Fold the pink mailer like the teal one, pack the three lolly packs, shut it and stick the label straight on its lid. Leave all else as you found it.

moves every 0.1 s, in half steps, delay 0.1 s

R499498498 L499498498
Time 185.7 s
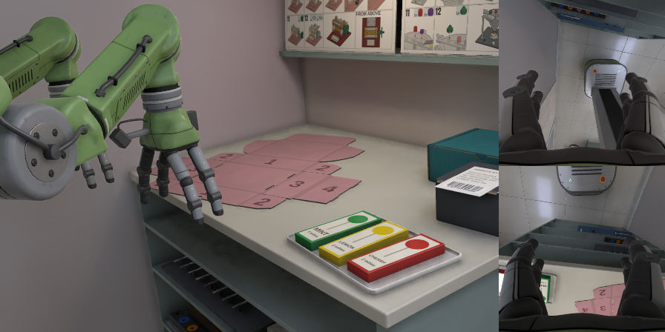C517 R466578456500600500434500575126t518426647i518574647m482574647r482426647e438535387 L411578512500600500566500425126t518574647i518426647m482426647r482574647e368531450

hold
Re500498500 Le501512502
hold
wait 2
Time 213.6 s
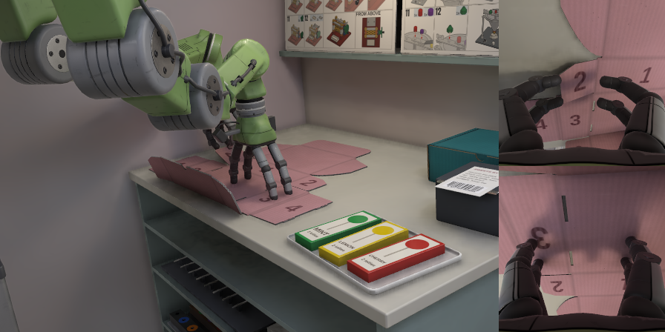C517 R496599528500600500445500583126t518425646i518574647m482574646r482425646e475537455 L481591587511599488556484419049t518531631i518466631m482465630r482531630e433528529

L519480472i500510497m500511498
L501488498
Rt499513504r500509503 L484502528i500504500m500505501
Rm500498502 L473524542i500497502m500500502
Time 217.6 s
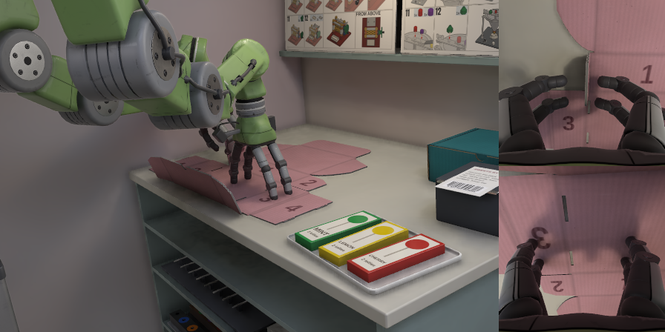C517 R496599528500600500445500583126t518426647i518574647m482574647r482426646e475537455 L479593582521597514557500418037t518527631i518474630m482474631r482527630e422542511

Li500505500m500505500r500495500
Rm500498501 Lt500498500i500505500m500505500r500495500
Rt500509502 Lt500497500i500505500m500505500r500496500
Lt500497500i500505500m500505500r500496500
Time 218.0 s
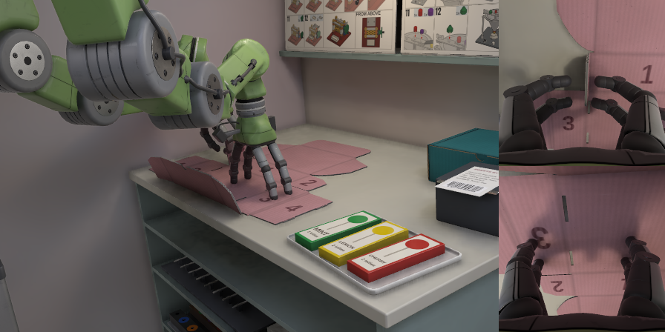C517 R496599528500600500445500583126t518426647i518574647m482574646r482426646e475537455 L479593582521597514557500418026t518523631i518480630m482481631r482520630e422542511

Ri500493502 Lt500496500i500505500m500505500r500496500
Lt500496500i500505500m500505500r500496500
Lt500496500i500505501m500505500r500496501
Rt500509503 Lt500496500i500505501m500505500r500496501
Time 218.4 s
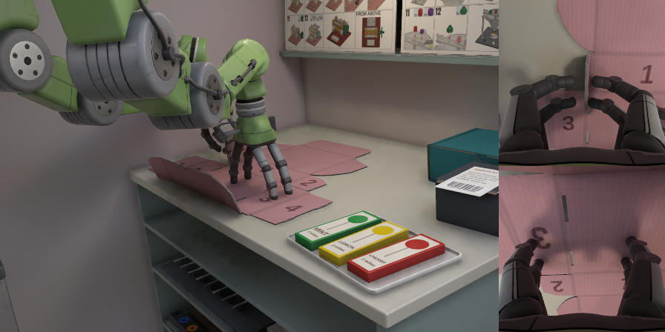C517 R496599528500600500445500583126t518426646i518574646m482574646r482426646e474537455 L479593582521597514557500418016t518518631i518486631m482486631r482515630e422542511

Lt500496500i500505500m500505500r500495500
Rt500509504 Lt500496500i500506500m500505500r500495500
Rr500508503 Lt500495500i500506500m500505500r500495500
Ri500493503m500498502 Lt500495500i500505500m500505500r500495500
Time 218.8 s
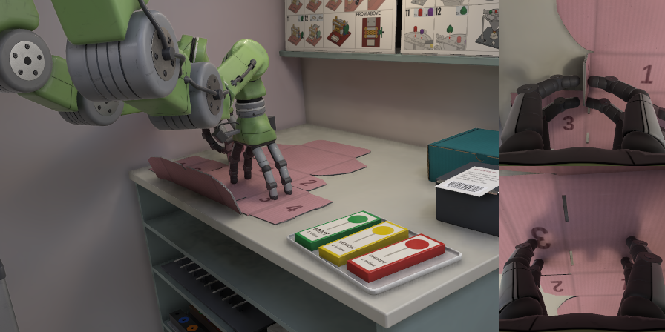C517 R496599528500600500445500583126t519426646i518574646m482574646r482426646e474537455 L479593582521597514557500418006t518513631i518492631m482491631r482511631e422542511

Rt499509503 Lt500495500r500495500
Ri500493503 Lt500499499i500503498m500502499r500498499
Rr500508503 Lt500495495i500511492m500509493r500491493
Lt500490492i500518487m500516488r500484488
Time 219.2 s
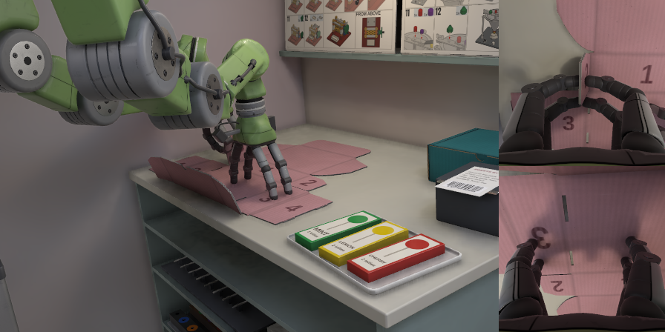C517 R496599528500600500445500583126t518426647i518574647m482574647r482426647e474537455 L479593582521597514557500418000t518511631i518494631m482494631r482507631e422542511

Lt500487490i500519485m500518486r500482486
Rm500498500 Lt500487491i500518486r500482487
Lt500486491i500519487m500518488r500482488
hold
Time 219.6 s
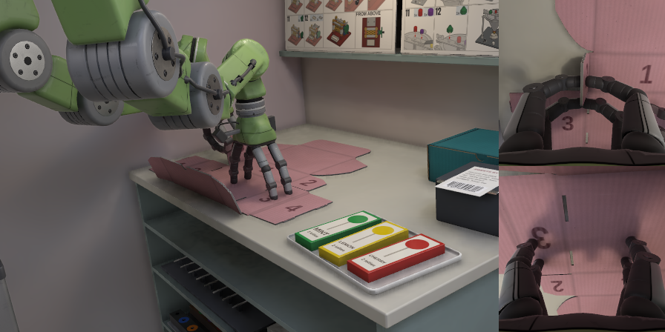C517 R496599528501600500445500583126t518426647i518574647m482574647r482426647e474537455 L479593582521597514556500417000t518510630i518496630m482496629r482506629e422542511

L497498501
Rm500497501 L491494492
L482492483
L479492478
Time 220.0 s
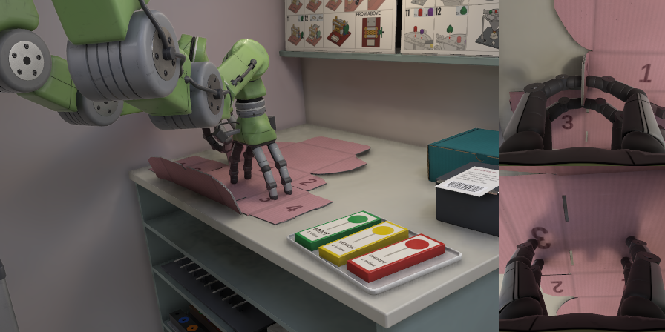C517 R496599528500600500445500583126t518426647i518574647m482574646r482426647e474537455 L478592580521597514556500417000t519510631i518497630m482496629r482506629e421543509

L477496474
L475500473500500500500
L475504473
L475508473
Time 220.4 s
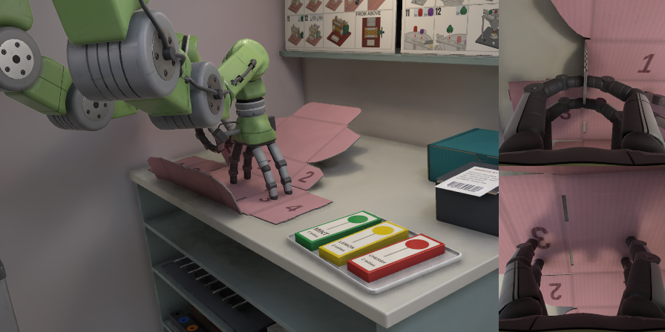C517 R496599528500600500444500583126t518426647i518574647m482574646r482426647e474537455 L473591575522596515557500418000t519510631i518496631m482496629r482506629e417544503

L474514475
L474518475
L475524473
L477528474
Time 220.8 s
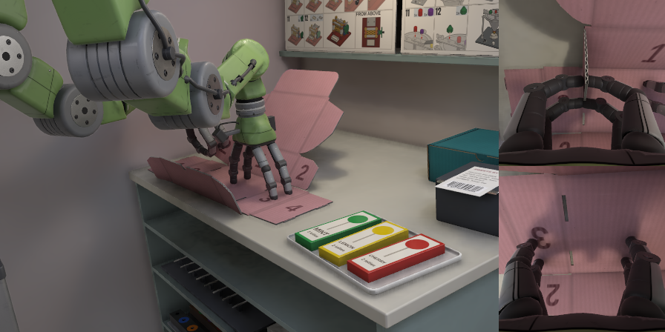C517 R496599528500600500444500583126t518426647i518574647m482574646r482426647e474537455 L468592571522596516557501418000t519510631i518496631m482496629r482506630e413545498

L480532476
L483536479
L488536479495496504500
Rt500508503 L498526482490486508500
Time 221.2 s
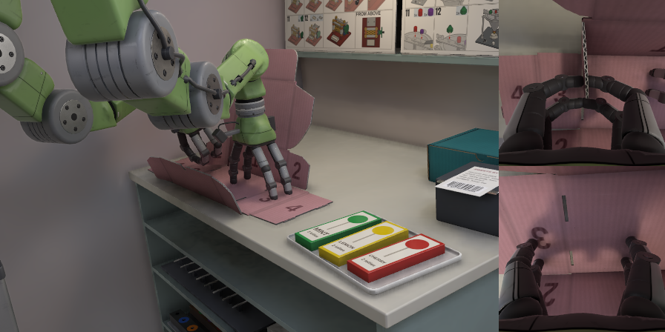C517 R496599528500600500444500583126t518426647i518574647m482574646r482426647e474537455 L465597568522596516558500419000t519510631i518496630m482496629r482506630e410546494

R498520492 L507516483485476511500
R498490492 L512512482484470513500
R503462492r500507503 L512510482484470513500
R516454491t500502501i500497501m500499501r500501501 L512508482485470514500
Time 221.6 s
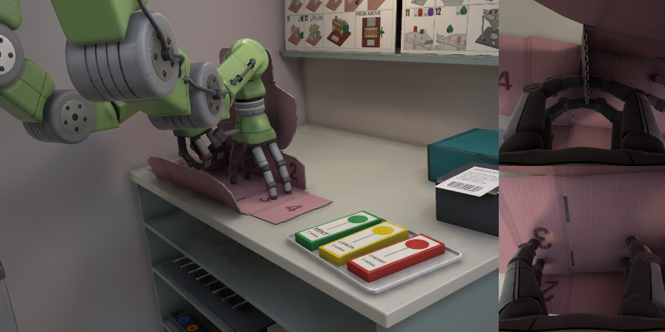C517 R496597527500600499444501583122t518432649i518570648m482573647r482432649e474537454 L466598565514598511572498431000t519510630i518496630m482496629r482506630e413545497

R528464480503500502500t500499498i500500498m500497499r500499498 L510508482485470514500
R534484461508500506500t500503498i500496498m500492500r500504498 L511510481484470513500
R537492450513500509500t500507498i500493498m500490499r500506498 L508514481485474511500
R536496444516498511500t500509499i500491499m500490500r500508499 L501532484489484509500
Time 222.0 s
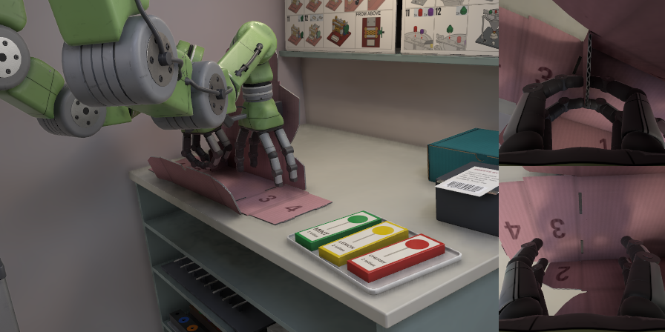C517 R503590521496600506444493583112t518436648i518564647m482564647r482436648e477539446 L469597563504600504587499451000t519510630i518496630m482496629r482506630e417544501

R536496444516498511500t500508499i500490499m500490499r500509499 L495548487
R537498446515500510500t500506499i500489499m500489499r500510499 L492558487
R538498448515500510500t500505500i500488500m500489500r500510500 L491564489494502501500
R538500451514500512500t500506500i500487497m500487498r500511499 L491556489502502497500
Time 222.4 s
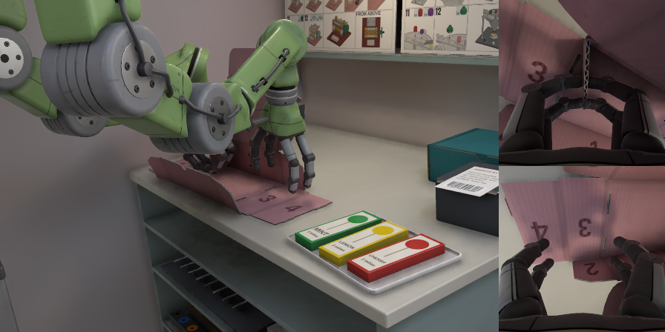C517 R511589508488598519445478580089t518446647i518550646m482551646r482448647e478543434 L469601562506600506588498453000t518509627i518494628m482496629r482506630e417546500

R533500459512500511500t500507500i500487492m500487493r500512495 L491542489510502490500
R518500478t500508500i500487486m500487488r500512490 L491534489513504485500t500488495i500520488
R505500496502500501500t500508498i500488488m500488487r500513486 L491532489516504484500
Rt500508494i500489492m500490491r500511489 L491530489517502482500
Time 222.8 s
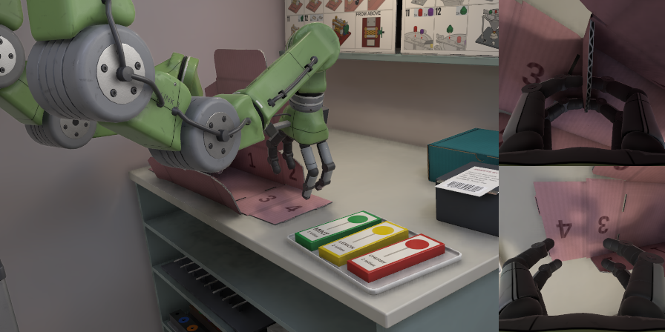C517 R515589503483595525446470579061t518455646i518532634m482533635r482465637e479545429 L469602562517597518587493451000t519509629i518495631m482496627r482507627e410549492

Rt500508491i500490497m500490496r500510494 L491528489517502482500
Rt500510488i500494499m500491499r500509498 L492530490511500488500i500521484m500517491
R500500500t500511490i500495500m500494500
Rt500509494m500496500r500505500
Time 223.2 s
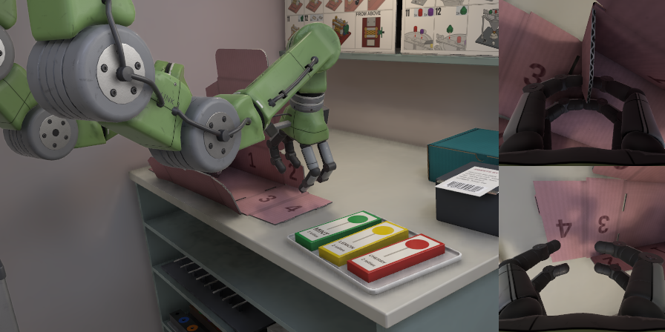C517 R515589503483596524446470579039t518468633i518523631m482523631r482476631e479545429 L469601562524594526587491451000t519509631i518495632m482497626r482508627e405550487

Rt500507497
Rt500506499r500502500
Rt500505500i500499500
R510500510t500504500i500497499m500497499r500503499
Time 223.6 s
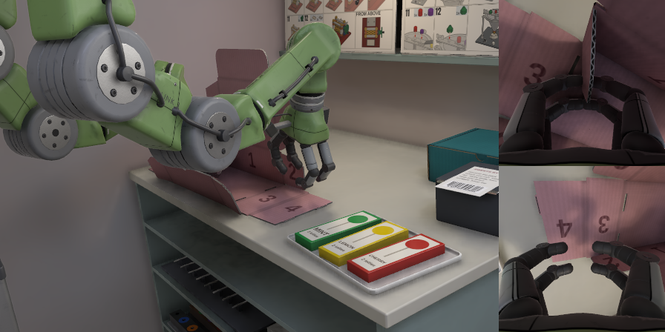C517 R515589503483596524446470579029t518477631i518521631m482521631r482479631e479545429 L469601562524594526587491451000t519509631i518495632m482497626r482508627e406550487

R546500532i500499500m500500499r500500499
R573506553m500501500
R571518559i500501500r500499500
R548532550
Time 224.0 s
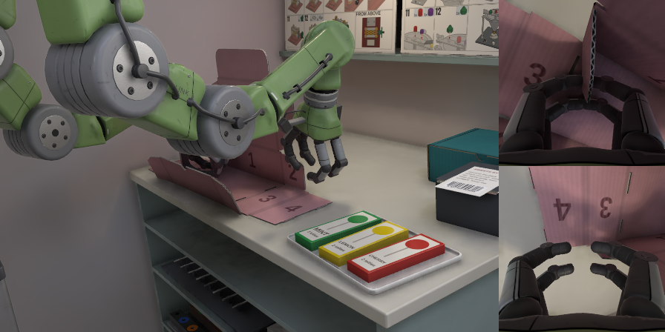C517 R527591512483596524446471579025t518479631i518520631m482521631r482479630e489540439 L469601562524594526587491451000t519509631i518495632m482497626r482508627e406550487

R507544529 L492532490501502496500
R463546504
R430528474
R414508463
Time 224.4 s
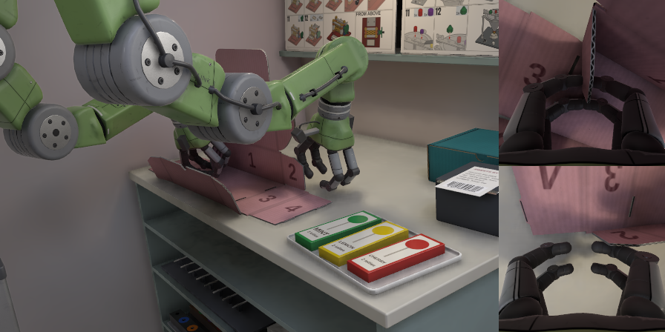C517 R524599515483596524446471579026t518479631i518521630m482521631r482479630e485544438 L469601562524594525586491451000t519509631i518495632m482497626r482508627e405550487

R411502478
R422500507
R437500535
R452500552
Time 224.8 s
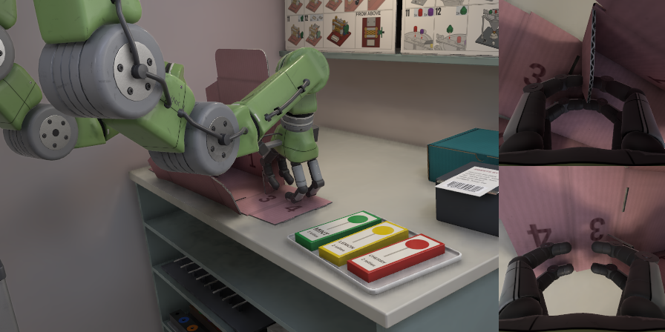C517 R507599512484596524446471579026t518479631i518521630m482521631r482479630e477547433 L469601562524594525586491451000t519509631i518495632m482497627r482508627e406550487

R463500557
R473500554
R493498549
R512498525499500497500
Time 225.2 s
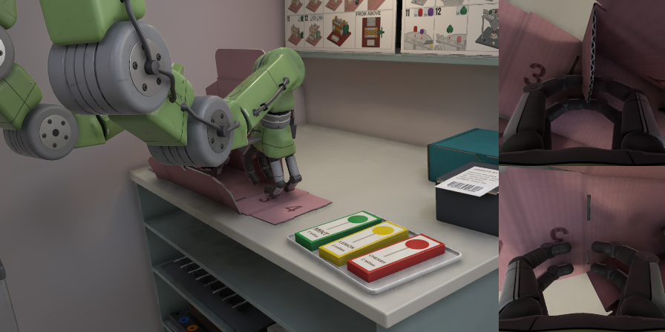C517 R500599525483596524446471579026t518479631i518521630m482521631r482479630e477545441 L469601562524594525586491451000t519509631i518495632m482497627r482508627e406550487

R522498469498502492500
R524492422496500485500
R522484411496496478500
R516474424496490471500
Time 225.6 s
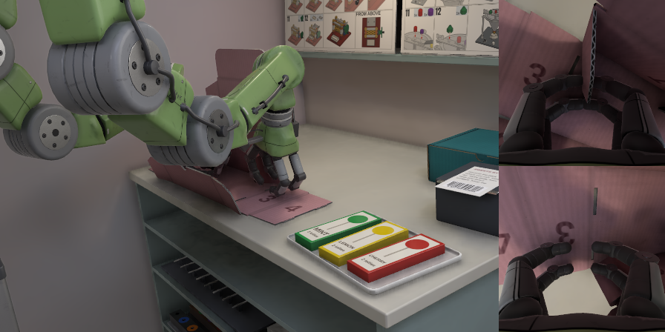C517 R505597513494597523443478579026t518479631i518521630m482521631r482479630e474548432 L469601562524594525587491451000t519509631i518495632m482497627r482508627e406550487

R502466443495480472500
R489460459495472475500
R483456464495470475500
R483454464494470477500
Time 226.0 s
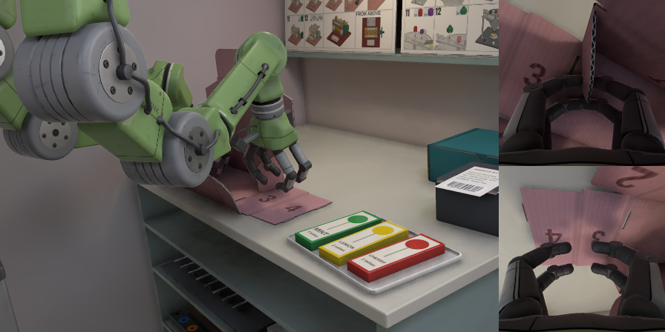C517 R505590503508597521428491569026t518479631i518521630m482521631r482479630e468548422 L469601562524594525586491451000t519509631i518495632m482497626r482508627e406550487

R483452464496468478500
R484460470494458477500
R491478484487432477500
R497494498481408478500
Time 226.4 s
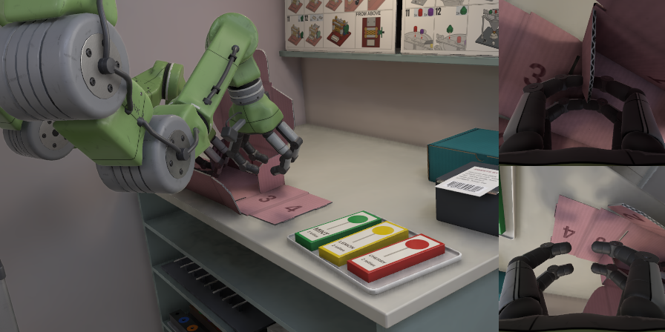C517 R502581496519596522411507545026t518479631i518521630m482521631r482479630e464546416 L469601562524594525586491451000t519509631i518495632m482497627r482508627e406550487

R499500502479396478500
R500502500477394477500
R500500500480394476500
R499500502480394476500
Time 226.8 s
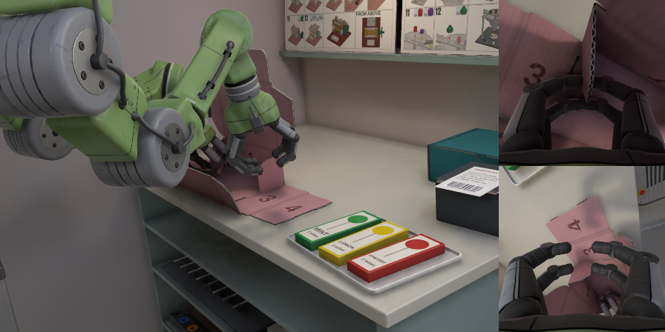C517 R502580496519596521413526458026t518479631i518521630m482521631r482479630e464544415 L469601562524594525586491451000t519509631i518495632m482497627r482508627e406550487

R499500502480394476500
R499500502480396476500
R502500501480396476500
R500500500482408480500
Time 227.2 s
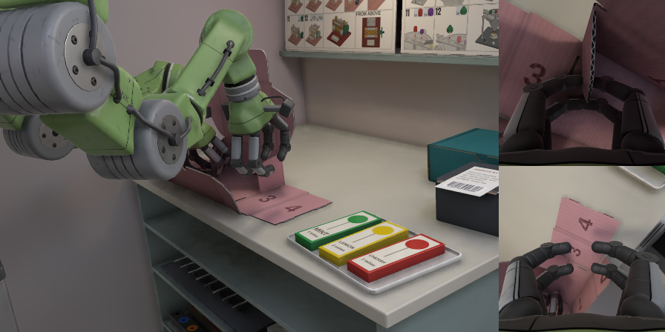C517 R502580496519596521465527410026t518479631i518521630m482521631r482479630e463541414 L469601562524594525586491451000t519509631i518495632m482497627r482508627e406550487

R500500500489448488500
R501500503496484495500
R499502502500498500500
hold
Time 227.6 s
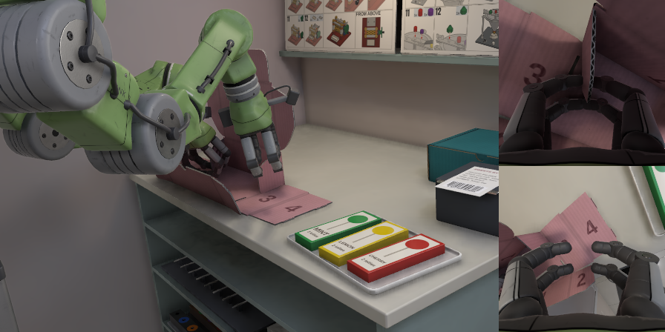C517 R502580496519596521499522402026t518479631i518521630m482521631r482479630e463540414 L469601562524594525586491451000t519509631i518495632m482497627r482508627e406550487

hold
R480498484497486491500
R461498466495472482500
R452498457496468481500
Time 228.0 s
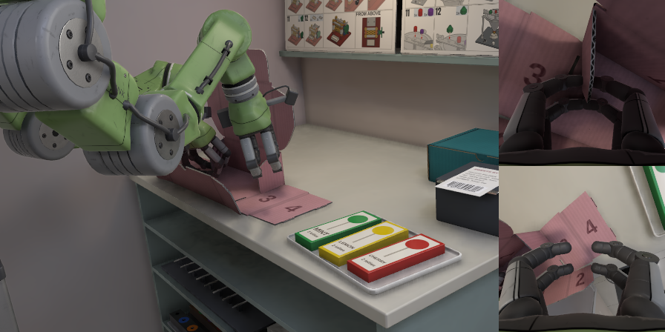C517 R498580492523595522510520403026t518479631i518521630m482521631r482479630e461540408 L469601562524594525586491451000t519509631i518495632m482497627r482508627e405550487

R452500457495468479500
R452506460495468479500
R453512463494468481500
R452522464492466483500
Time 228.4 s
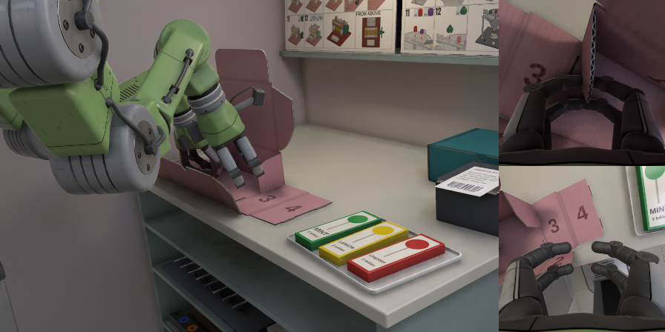C517 R488581483532591525536513408026t518479631i518521630m482521631r482479630e458540393 L469601562524594525586491451000t519509631i518495632m482497627r482508627e406550487

R454536468491468484500
R467550477492474490500
R482562490495482494500
R509564508497490498500
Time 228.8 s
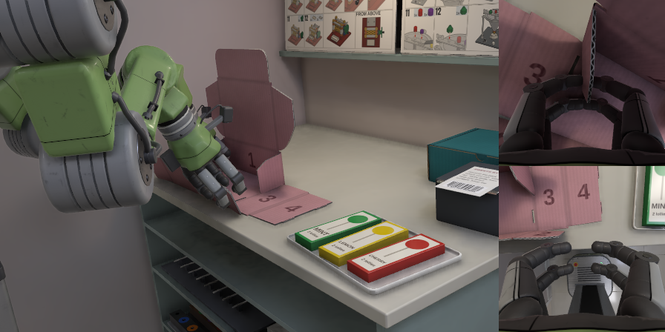C517 R481591478535590527555504416026t518479631i518521630m482521631r482479630e460541385 L469601562524594525586491451000t519509631i518495632m482497627r482508627e406550487

R533556525
R552532538
R560512546
R560502554497500505500
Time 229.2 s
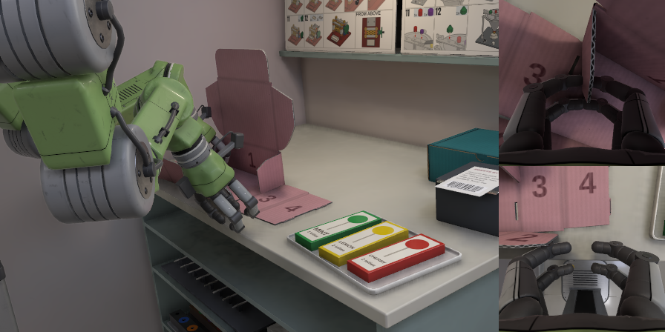C517 R489599484534590527556503417026t518479631i518521630m482521631r482479630e458545393 L469601562524594525586491451000t519509631i518495632m482497627r482508627e406550487

R554500556492500512500
R539498563490500518500
R526496569487500523500
R506496569486500524500
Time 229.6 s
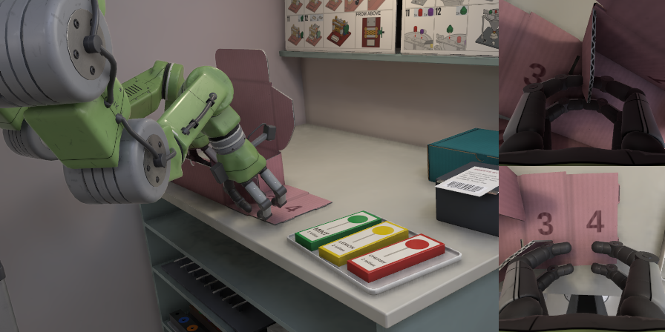C517 R499599498523595520556504417026t518479631i518521630m482521631r482479630e462544413 L469601562524594525586491451000t519509631i518495632m482497627r482508627e406550487

R485498567487498523500
R465500561491498516500
R454500553499500509500
R455502537507502497500
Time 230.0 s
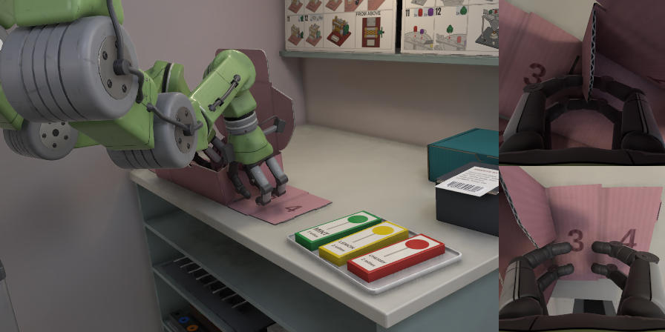C517 R493599511510598514556506417026t518479631i518521630m482521631r482480630e466541428 L469601562524594525587491451000t519509631i518495632m482497627r482508627e405550487

R461502522512502486500r500499501
R469502506516502477500r500498501
R485498494519502472500
R518498471512502482500
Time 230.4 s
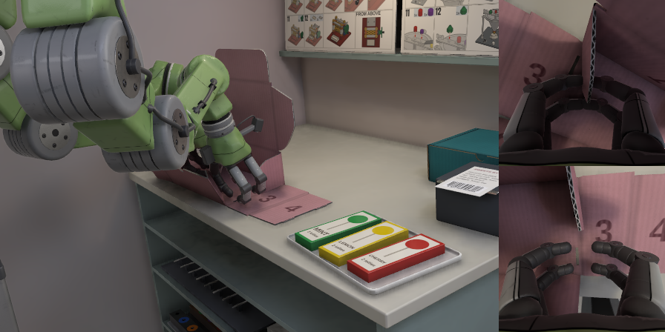C517 R487599514523595523556506417026t518479631i518521630m482521631r482479631e462545422 L469601562524594525586491451000t519509631i518495632m482497627r482508627e406550487

R549500446505500493500t500497500i500503500m500502500r500496500
R564498439502500501500t500492500i500508500m500508499r500490499
R563496444498500506500t500490500i500510500m500510500r500488499
R554496460493498514500t500493500r500493500
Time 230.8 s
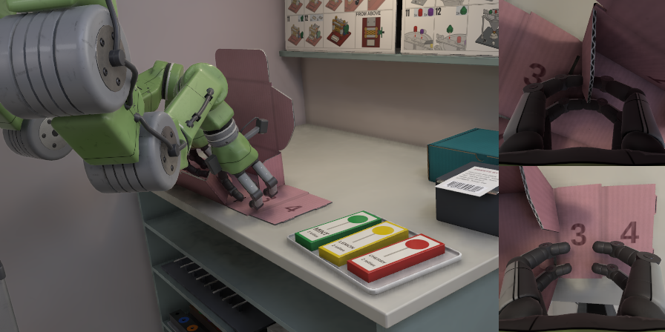C517 R497598503526593527556508417036t518474631i518526630m482525630r482472631e462545412 L469601562524594525586491451000t519509631i518495632m482497627r482508627e406550487

R544498472489496524500m500504500r500498500
R541494479487496530500r500501500
R539496478486496531500
R540496481487496530500
